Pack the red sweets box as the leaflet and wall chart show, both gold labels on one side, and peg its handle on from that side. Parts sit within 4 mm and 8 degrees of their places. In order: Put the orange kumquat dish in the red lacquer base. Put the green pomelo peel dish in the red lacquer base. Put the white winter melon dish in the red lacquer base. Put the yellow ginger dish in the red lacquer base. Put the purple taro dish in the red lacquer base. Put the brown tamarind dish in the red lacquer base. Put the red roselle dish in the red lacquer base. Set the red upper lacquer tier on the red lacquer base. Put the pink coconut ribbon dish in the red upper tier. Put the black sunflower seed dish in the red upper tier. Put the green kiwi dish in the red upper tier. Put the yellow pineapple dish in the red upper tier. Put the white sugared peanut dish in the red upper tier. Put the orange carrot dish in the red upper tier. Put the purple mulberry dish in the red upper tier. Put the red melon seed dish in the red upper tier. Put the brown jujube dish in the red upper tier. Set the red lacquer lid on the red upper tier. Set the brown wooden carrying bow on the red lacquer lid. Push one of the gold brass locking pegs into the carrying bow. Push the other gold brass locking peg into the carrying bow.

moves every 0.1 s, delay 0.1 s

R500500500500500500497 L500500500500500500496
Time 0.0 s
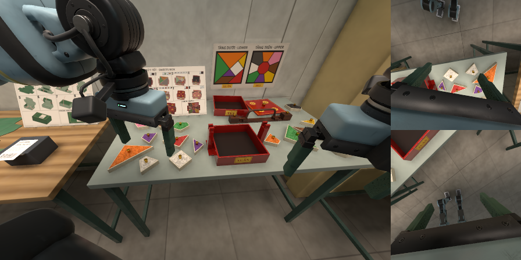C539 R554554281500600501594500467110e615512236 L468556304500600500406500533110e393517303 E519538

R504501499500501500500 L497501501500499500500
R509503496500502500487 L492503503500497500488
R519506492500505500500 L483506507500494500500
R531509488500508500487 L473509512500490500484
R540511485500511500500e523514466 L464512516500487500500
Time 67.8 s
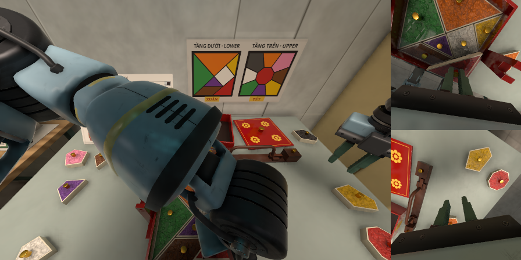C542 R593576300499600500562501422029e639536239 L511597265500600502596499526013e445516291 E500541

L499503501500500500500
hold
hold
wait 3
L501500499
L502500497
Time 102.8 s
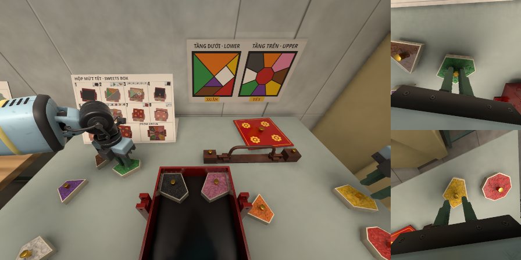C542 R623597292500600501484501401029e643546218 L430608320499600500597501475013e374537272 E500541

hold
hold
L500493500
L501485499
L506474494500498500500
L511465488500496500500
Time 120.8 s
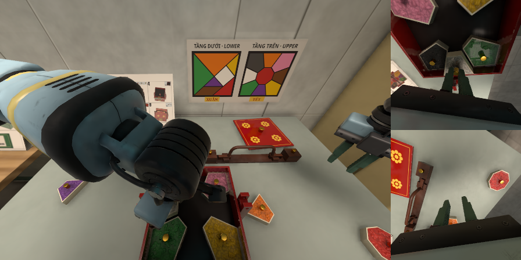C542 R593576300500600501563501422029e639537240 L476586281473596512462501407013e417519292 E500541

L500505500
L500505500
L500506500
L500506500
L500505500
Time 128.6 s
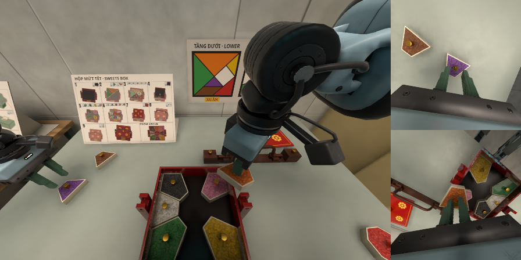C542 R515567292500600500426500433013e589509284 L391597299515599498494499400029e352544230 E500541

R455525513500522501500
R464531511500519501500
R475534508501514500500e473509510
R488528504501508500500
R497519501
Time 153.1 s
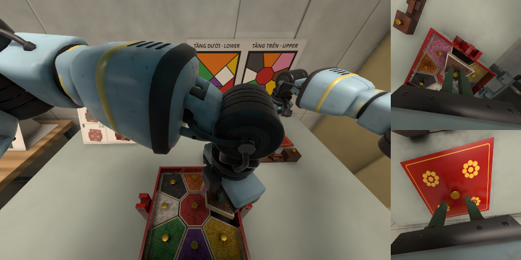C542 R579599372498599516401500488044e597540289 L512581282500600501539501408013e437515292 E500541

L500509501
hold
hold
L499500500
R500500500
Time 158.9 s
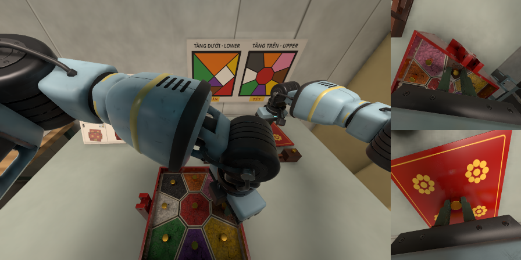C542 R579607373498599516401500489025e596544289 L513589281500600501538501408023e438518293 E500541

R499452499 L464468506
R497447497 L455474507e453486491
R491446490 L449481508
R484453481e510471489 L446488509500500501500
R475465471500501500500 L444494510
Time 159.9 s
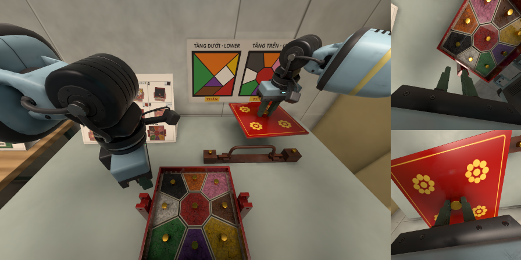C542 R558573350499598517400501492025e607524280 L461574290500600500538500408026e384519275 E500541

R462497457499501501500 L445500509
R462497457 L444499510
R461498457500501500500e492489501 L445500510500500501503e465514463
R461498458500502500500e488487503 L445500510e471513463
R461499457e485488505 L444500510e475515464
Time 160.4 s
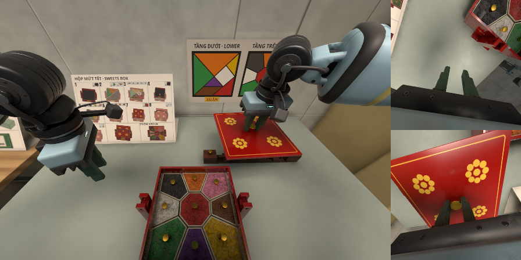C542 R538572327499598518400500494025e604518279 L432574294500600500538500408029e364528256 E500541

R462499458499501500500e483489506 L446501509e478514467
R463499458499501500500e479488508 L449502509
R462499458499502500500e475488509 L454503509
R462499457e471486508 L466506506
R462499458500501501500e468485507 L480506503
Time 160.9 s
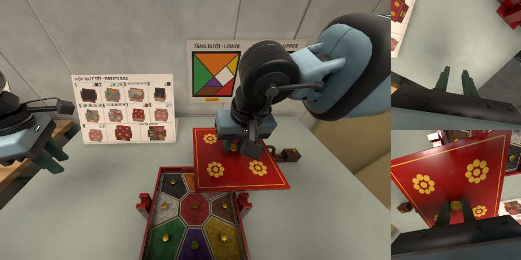C542 R518571305500599517400500498025e592512283 L405575299500600499538500408029e356535241 E500541

R463499458500501501500e464486507 L491503502
R464500459500501500500e461486506 L498501501
R469503465500501500500e464490505
R475505472e469493503
R485508483e481498503
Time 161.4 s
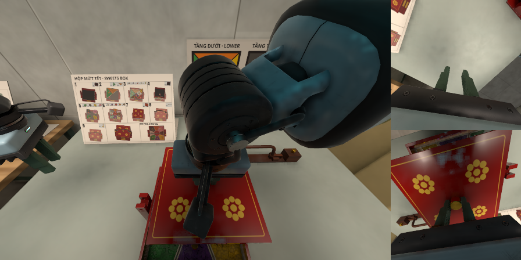C542 R499572284500598517400500500025e573506286 L401577299499600499538500408029e355535240 E500541

R493509492e490502503
R498506498e496503502
Re499500500
R500499500
hold
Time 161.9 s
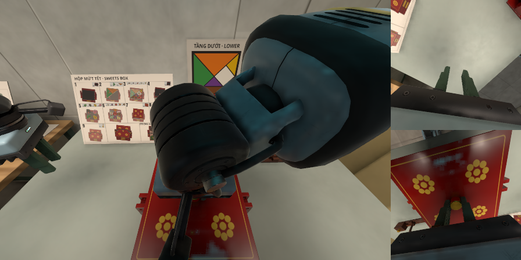C542 R496576280499599517400499499025e570506287 L401577299499600500538500408029e355535240 E500541

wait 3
R500500500
R500502500
R500504500
R500505500
R500504500
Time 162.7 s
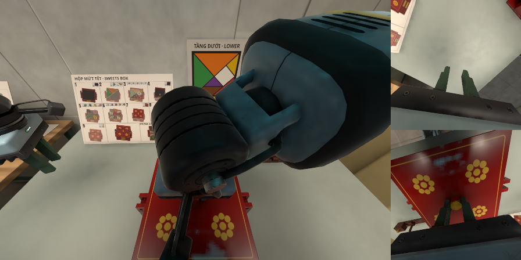C542 R496577281499599517400499499025e570507287 L401577299499600500538500408029e355535240 E500541

R500504499
R500505499
R500505500
R499504500
R500504500
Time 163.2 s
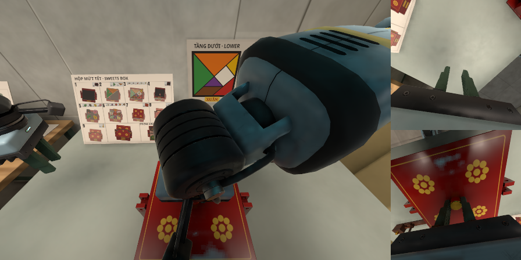C542 R496580281499599517400499499025e569508288 L401577299499600500538500408029e355535240 E500541

R500504500
R500504500
R500504500
R500505500
R500505500
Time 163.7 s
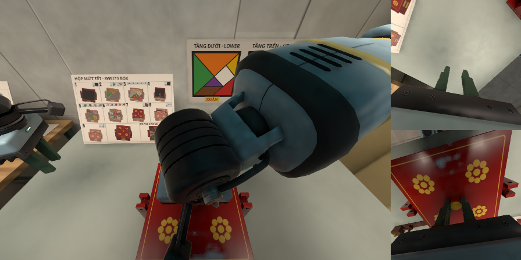C542 R496582281499599517400500499025e569510289 L401577299499600500538500408029e355535240 E500541

R500504500
R500504500
R500504500
hold
R500501500
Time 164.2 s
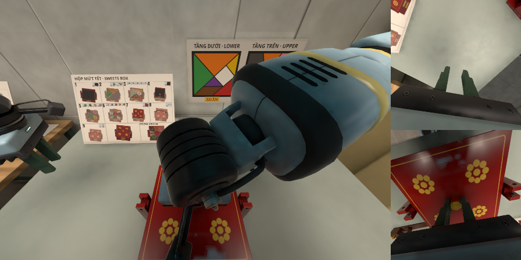C542 R496585281499599517400499499025e568511290 L401577299499600500538500408029e355535241 E500541

hold
R500499500
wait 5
R500499500500500500513
R500500500
hold
hold
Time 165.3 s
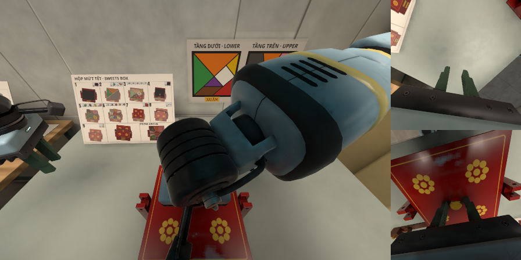C542 R496585281499599517400499499038e569511290 L401577299499600500538500408029e355535241 E500541

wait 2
R500494500
R501487501500499500500
R505476505500496500500
R512469511499492500500
R522474520498484500500
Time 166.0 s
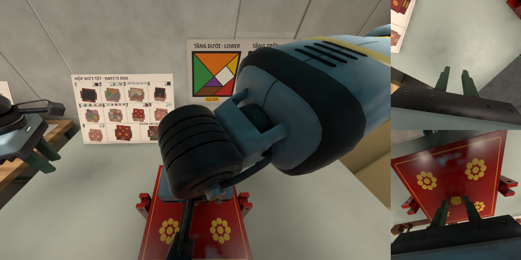C542 R498578282499599517400499495038e574508287 L401577299499600500538500408029e355535241 E500541

R531484529497477499497
R536493533497474499500
R537498534498472499500
R537500535498471498500e536518491
R537500535498472498500
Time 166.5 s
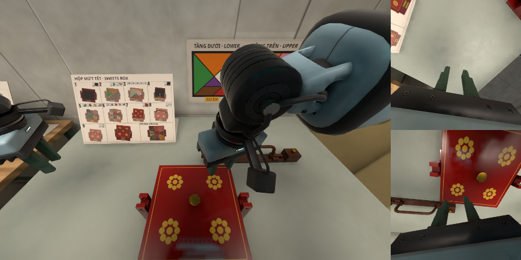C542 R515571298494599511412500453035e597518284 L401577299499600500538500408029e355535240 E500541

R538501535498472498500
R538502534498472498500
R537506534499471497497
R537511534499469497500
R535517532499469497500
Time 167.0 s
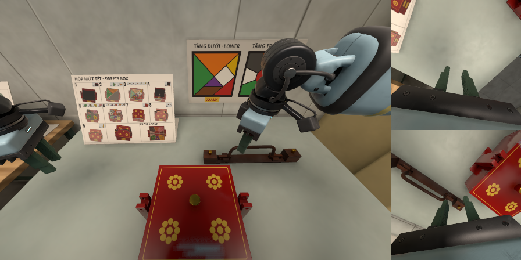C542 R535573317495600504448500415032e607527280 L401577299499600500538500408029e355535240 E500541

R534523531499469497500e506513499
R529527527500472497500
R523527522500476497500
R516522514500482498500
R509514508501489499500
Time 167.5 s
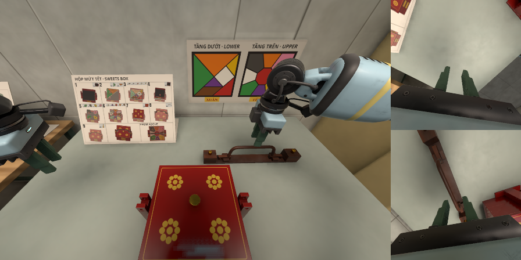C542 R551586331499600500495500400032e610535280 L401577299499600500538500408029e355535241 E500541

R504506504501495499500
hold
hold
hold
hold
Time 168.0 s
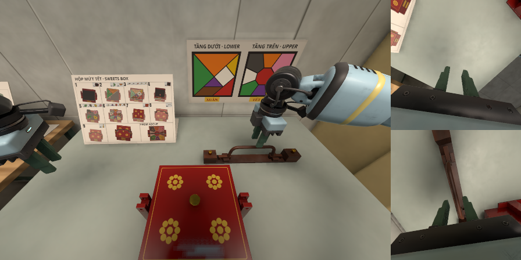C542 R553589333500600501502501400032e610535280 L401577299499600500538500408029e355535241 E500541

R500505500
R500510500
R500517500
R500521500
R500520500
R500513500
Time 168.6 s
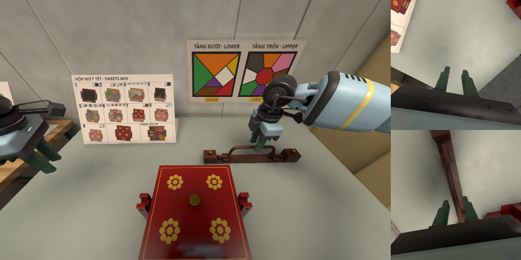C542 R553596333500600500502500400032e610539281 L401577299499600500538500408029e355535241 E500541

R500506500
hold
R500500500
R500500500500500500468
hold
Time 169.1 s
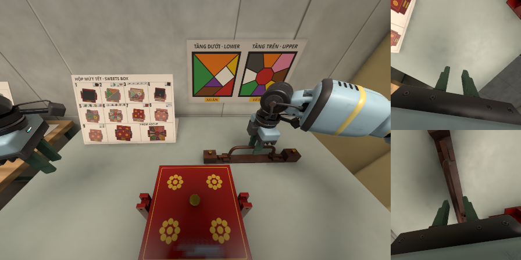C542 R553599333500600501502501400031e610540281 L401577299499600500538500408029e355535241 E500541

hold
hold
hold
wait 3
R500495500
R500488500
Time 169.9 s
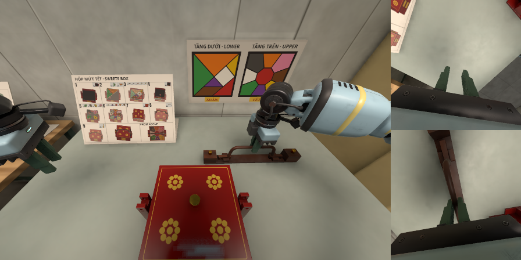C542 R553598333500600500502500400011e610540281 L401577299499600500538500408029e355535241 E500541

R500478500
R500468500
R499458500e498479498 Le500501500
R498450498e496474498
R492448492498500500500
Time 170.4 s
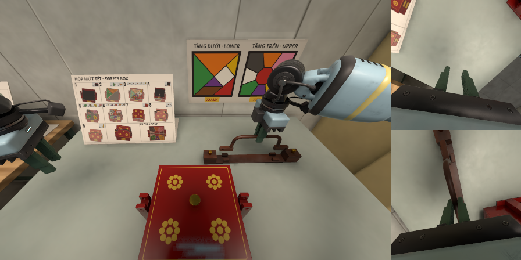C542 R552579332500600501502501400011e609531280 L401577299499600500538500408029e355535240 E500542

R483452486497500500500
R472466477496500500500
R464480469494500500500
R459489464493500500500
R457493463493500500500e479490509
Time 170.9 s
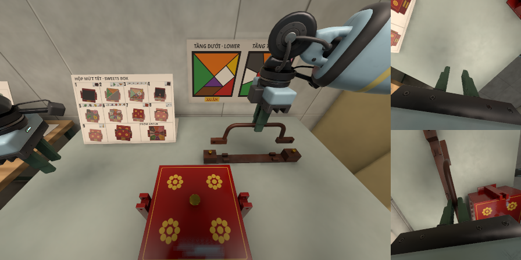C542 R537563319500600492502492400011e601523283 L401577299499600500538500408029e355535241 E500541

R457496463493501500500e476491510
R457498463493501500500e474491510
R457498463493500500500
R458499463493500500500
R457500463493500500500
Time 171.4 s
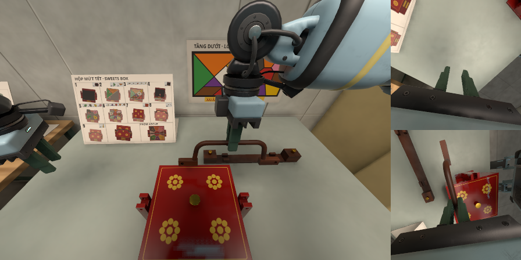C542 R514561299500598480501480402011e587518288 L401577299499600500538500408029e355535241 E500541

R459501465494501500500
R464503469495501501500
R472506475495500501500
R483509485
R492510494
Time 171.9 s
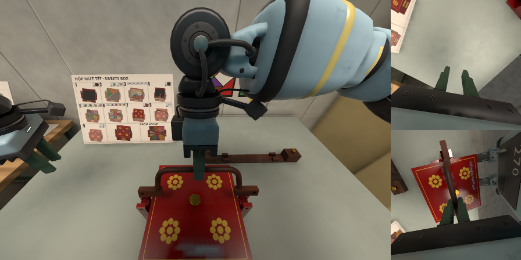C542 R497564284500596471501471404011e573519292 L401577299499600500538500408029e355535241 E500541

R498507499
hold
hold
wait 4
R500501500
R500503500
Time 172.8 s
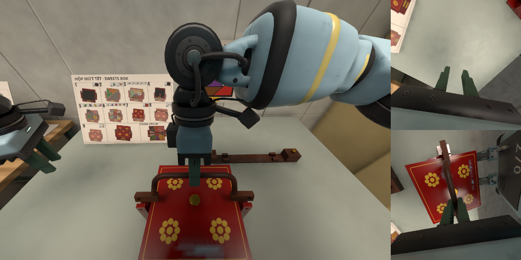C542 R496566284500596471501471404011e573520293 L401577299499600500538500408029e355535241 E500541

R500505500e499500500
R500505500e499500500
R500504501
R500503503
R500502503
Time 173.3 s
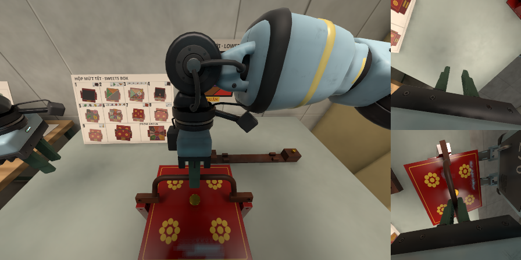C542 R496568284500596471501471404011e573520293 L401577299499600500538500408029e355535240 E500541

R500502501502500500500
R500503499505500500500
R500503498507500500500
R500502497507500500500
R500502496507500500500
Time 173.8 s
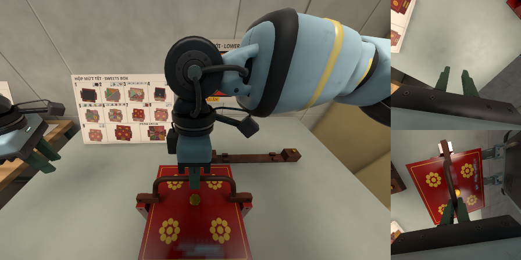C542 R496569284500598479501479402011e573518292 L401577299499600500538500408029e355535241 E500541

R500502496507500500500
R500502496507500500500
R500502496507500500500
R500502496507500500500
R500501496506500500500
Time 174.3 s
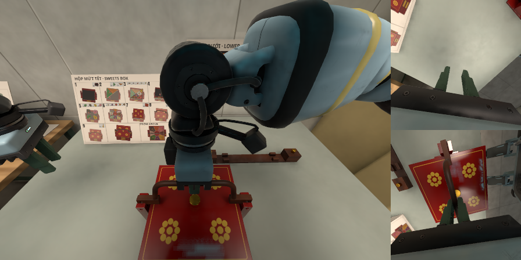C542 R496570282500600493500493400011e573514290 L401577299499600500538500408029e355535240 E500541

R500501496506500500500e499488495
R500502496505500500500e499491496
R500503497
R500505499
R500505500500500500500
